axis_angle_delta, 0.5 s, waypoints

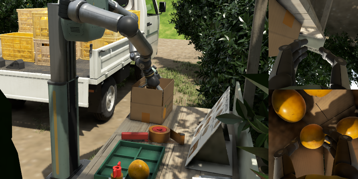R 509 26 117, 35 23 -91, -75 65 -12, 68, tips 0 -45 145, 23 34 146, 0 41 147, -23 34 146. L 455 328 127, 77 -44 -46, 39 90 -22, 32, tips 0 25 144, 23 -23 146, 0 -24 147, -23 -24 146. Base. Camera 891 -1725 683, -28 92 -28, 95 30 3

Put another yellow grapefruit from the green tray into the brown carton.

right position: 0.5 -0.1 -4.9; rotation: 0.50 -0.86 0.08 0.6; gripper: 5.3; thumb: 0.0 2.2 -0.3; index: 0.0 -1.0 -0.2; middle: 0.0 -1.6 -0.2; ring: 0.0 -1.2 -0.2
left position: 0.0 0.0 0.0; gripper: 3.2; thumb: 0.0 0.0 0.0; index: 0.0 0.0 0.0; middle: 0.0 0.0 0.0; ring: 0.0 0.0 0.0
base: 0.0 0.0 0.0
